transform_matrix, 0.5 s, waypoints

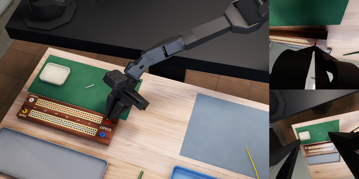R 289 -213 1116, -3 -2 -100, 4 100 -2, 66. L 492 -96 896, 68 -40 -61, 51 86 0, 3. Camera 932 112 1754, -53 -15 -83, -24 97 -3
right matrix: -0.999 0.044 -0.026 0.289 0.045 0.999 -0.020 -0.213 0.025 -0.021 -0.999 1.116; gripper: 0.066
left matrix: -0.528 0.505 0.682 0.492 0.309 0.863 -0.399 -0.096 -0.791 0.000 -0.612 0.896; gripper: 0.003

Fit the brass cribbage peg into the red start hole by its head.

right matrix: -0.999 0.043 -0.024 0.289 0.043 0.999 -0.022 -0.213 0.023 -0.023 -0.999 1.116
left matrix: -0.529 0.502 0.684 0.491 0.302 0.865 -0.401 -0.094 -0.793 -0.006 -0.609 0.892; gripper: 0.015
